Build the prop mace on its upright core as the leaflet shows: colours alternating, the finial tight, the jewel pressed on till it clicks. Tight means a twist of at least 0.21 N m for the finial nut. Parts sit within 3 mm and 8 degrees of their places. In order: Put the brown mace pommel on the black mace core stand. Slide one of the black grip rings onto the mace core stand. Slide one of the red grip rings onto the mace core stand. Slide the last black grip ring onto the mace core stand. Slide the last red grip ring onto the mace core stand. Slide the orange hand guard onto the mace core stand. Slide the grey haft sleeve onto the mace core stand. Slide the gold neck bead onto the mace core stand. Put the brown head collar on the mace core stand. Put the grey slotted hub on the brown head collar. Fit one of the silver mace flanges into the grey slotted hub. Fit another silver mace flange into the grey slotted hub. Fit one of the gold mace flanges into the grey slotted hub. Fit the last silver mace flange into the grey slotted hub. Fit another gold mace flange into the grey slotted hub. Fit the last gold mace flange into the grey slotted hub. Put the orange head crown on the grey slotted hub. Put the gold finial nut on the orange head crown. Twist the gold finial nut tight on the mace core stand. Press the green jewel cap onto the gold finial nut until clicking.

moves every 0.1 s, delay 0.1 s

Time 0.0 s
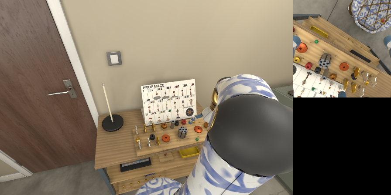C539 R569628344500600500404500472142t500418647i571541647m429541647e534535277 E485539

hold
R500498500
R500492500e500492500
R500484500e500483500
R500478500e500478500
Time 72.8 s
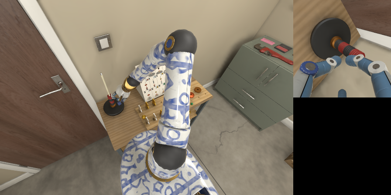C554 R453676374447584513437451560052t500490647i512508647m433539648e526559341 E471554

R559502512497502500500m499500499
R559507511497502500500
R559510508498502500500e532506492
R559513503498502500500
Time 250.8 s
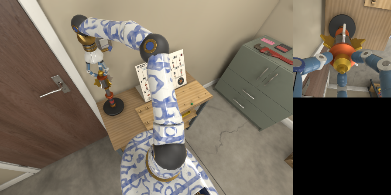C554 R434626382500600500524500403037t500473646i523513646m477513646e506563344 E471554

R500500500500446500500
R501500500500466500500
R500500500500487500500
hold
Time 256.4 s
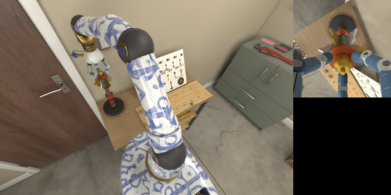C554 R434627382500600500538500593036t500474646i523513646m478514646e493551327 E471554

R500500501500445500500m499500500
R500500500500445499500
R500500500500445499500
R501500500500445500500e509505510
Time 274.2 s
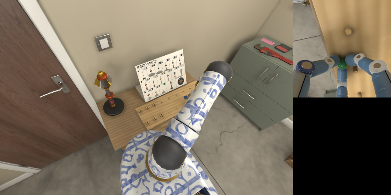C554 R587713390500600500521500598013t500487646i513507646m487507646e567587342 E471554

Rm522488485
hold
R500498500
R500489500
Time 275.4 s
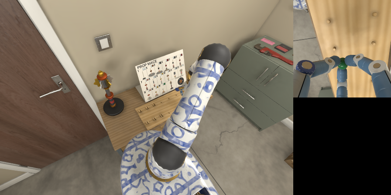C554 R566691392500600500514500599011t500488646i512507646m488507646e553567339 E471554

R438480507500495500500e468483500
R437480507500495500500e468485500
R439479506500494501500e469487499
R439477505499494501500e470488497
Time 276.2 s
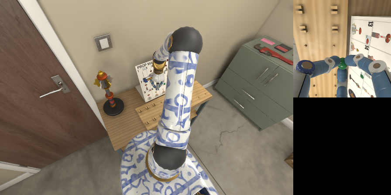C554 R513671395501600500498500600011t500488646i512507646m488507646e526554336 E471554

R448463498499495501500
R449459496499495500500
R452457494500494500500
R454453493500494501500
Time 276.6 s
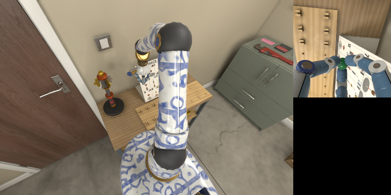C554 R491655395500600500490500600011t500488646i512507646m488507646e517549331 E471554

R458452492499495501500
R459451491499495500500
R459451490500495500500m523489485
R457453491500495500500
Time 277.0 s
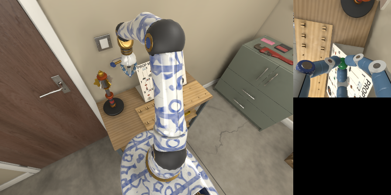C554 R472635391500600500482500598011t500488646i512507646m488507646e510545324 E471554

R454458492499494500500
R449471495499494500500e480511510
R447484496500495500500e476517515
R457494499500496500500e477517513
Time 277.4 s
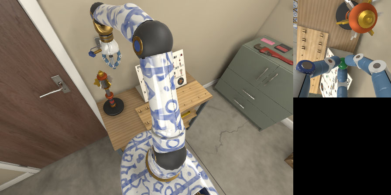C554 R452617387500600500474500596011t500488646i512507646m488508646e503546324 E471554

R470500500
R485502500500499501500
hold
hold
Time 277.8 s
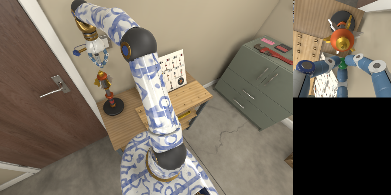C554 R438616386500600500470500595011t500488646i512507646m488508646e495552328 E471554

hold
hold
R499501499
R498502497
R497502496
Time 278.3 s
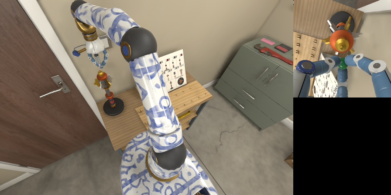C554 R438616386500600500470500595011t500488646i512507646m488508646e495551328 E471554

R497502496
R497503496
R497503496
R497503496t500516491i476488484m522488485
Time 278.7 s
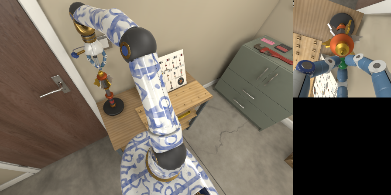C554 R436617384500600500470500595011t500488646i512507646m488508646e495551327 E471554

R497503496
R497503497
R498504498
R499505499
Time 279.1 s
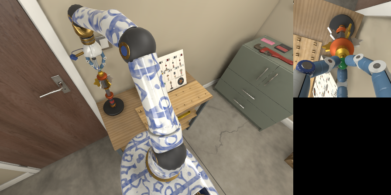C554 R435618383500600500470500595011t500488646i512507646m488507646e494551327 E471554

R500505499
R500505500
R500505500
R500506500
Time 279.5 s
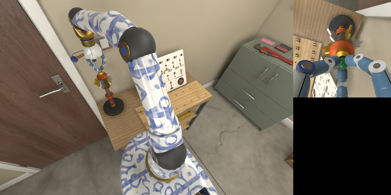C554 R435621382500600500470500595011t500488646i512507646m488507646e494551327 E471554

R500505500
R500505500
R500506501
hold
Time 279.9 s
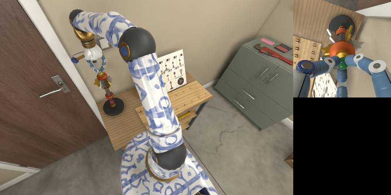C554 R435622382500600500470500595011t500488646i512507646m488507645e494551327 E471554

hold
R500501501500500499500
R500499501
R500499501
hold
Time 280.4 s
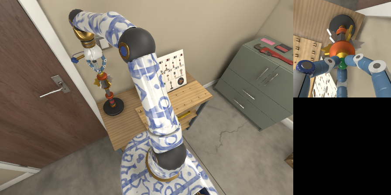C554 R435622382500600500470500595011t500488646i512507646m488507645e494551327 E471554

hold
R500499500
R500498501
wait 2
R500499500t500513494i482491489m517492490
Rt500504498i493497497m506497497
Rt500499500i501500500m499500500
R501498501t500499500i501501500m499500500
R502489501t500499500i501501500m499501500
R506480501t500498499i501501499m499501499
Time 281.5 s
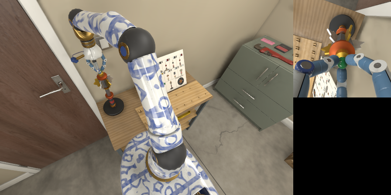C554 R435621382500600500470500595015t500485647i514507647m486508646e494551327 E471554

R523479503t500494500i504503500m495503500
R543482505t500488500i510506500m490506500
R558486507t500484501i514508501m486509501
R563489509t500482500i516509500m483510501
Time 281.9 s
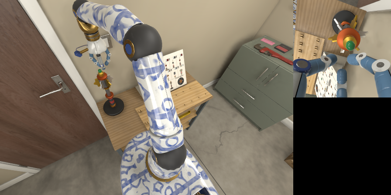C554 R444613384500600500470500595025t500479646i518510646m482510646e499547324 E471554

R562494509t500481500i517510500m483510501
R558497508t500482500i517510500m483510500
R547499506t500482500i517510500m483510500
R532499504t500484500i515509500m485509500
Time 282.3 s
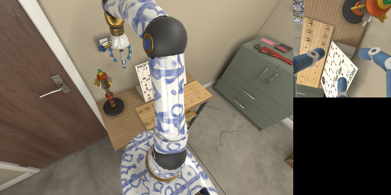C554 R470610388500600500470500595071t500456647i537521647m462522647e511541317 E471554

R515500502t500489500m491505500
R505500501
Ri502501500
hold
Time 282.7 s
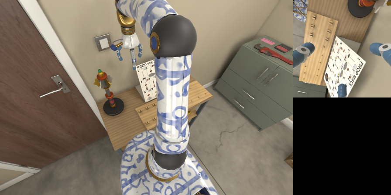C554 R479610389500600500470500595103t500441647i551530647m449530647e514540316 E471554

hold
hold
hold
hold
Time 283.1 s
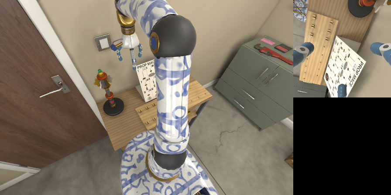C554 R479610389500600500470500595103t500440647i552530647m449530647e514540316 E471554

hold
hold
hold
hold
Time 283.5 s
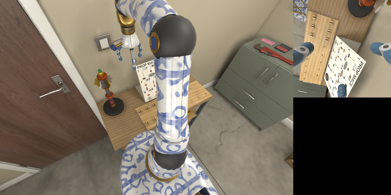C554 R479610389500600500470500595103t500440647i552530647m449530647e514540316 E471554

done
